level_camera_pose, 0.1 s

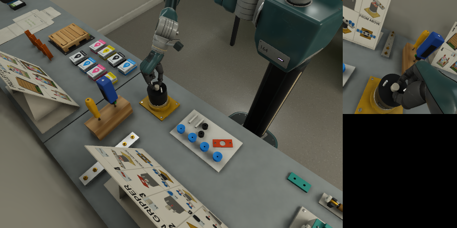R -102 640 591, 11 98 -16, -83 0 -56, 7, tips 15 32 124, 16 63 127, 6 44 65, -10 42 57, -22 41 52. Base. Camera 765, -5 82 57, 100 6 0
R475660398511598484417500444007t500500500i500500500m500500500r500500500l500500500 B500500500

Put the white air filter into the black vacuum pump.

R475659398511598484417500444010t501497500i500501499
